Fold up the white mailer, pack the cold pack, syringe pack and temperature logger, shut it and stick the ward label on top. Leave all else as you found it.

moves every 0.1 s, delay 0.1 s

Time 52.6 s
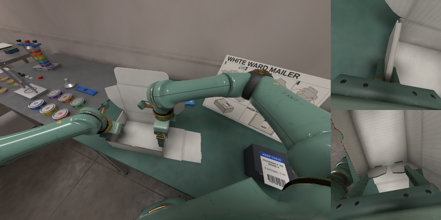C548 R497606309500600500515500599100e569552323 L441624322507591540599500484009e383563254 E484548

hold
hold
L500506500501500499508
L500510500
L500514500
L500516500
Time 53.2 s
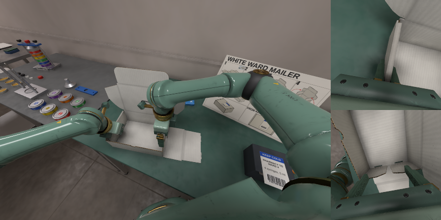C548 R497607309500600500515500599100e569552323 L441624322507591540599500484009e383563254 E484548

L500516500
L500515501501501499508
L500511501
L500507501502500498500
L500506501
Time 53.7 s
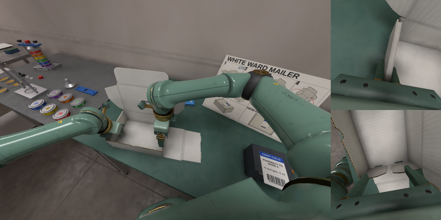C548 R497607309500600500515500599100e569552324 L441624322507592540599500484010e383563254 E484548

hold
hold
L500502501
L500499501
L500498501
hold
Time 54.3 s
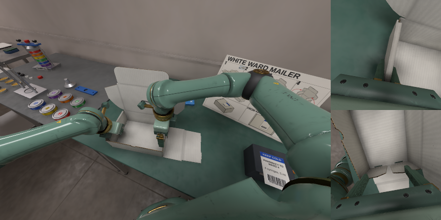C548 R497606309500600500515500599100e569552323 L441624322507591540599500484010e383563254 E484548

hold
L500498500502500499520
L500497500
hold
hold
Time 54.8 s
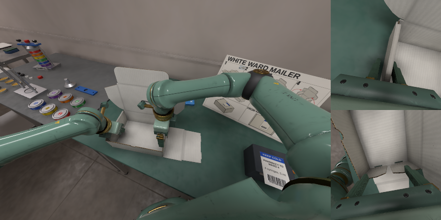C548 R497606309500600500515500599100e569552323 L441623322507591541599499484030e383563253 E484548

hold
hold
hold
L500500499
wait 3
R510490499499508500460 L500500500500500500479
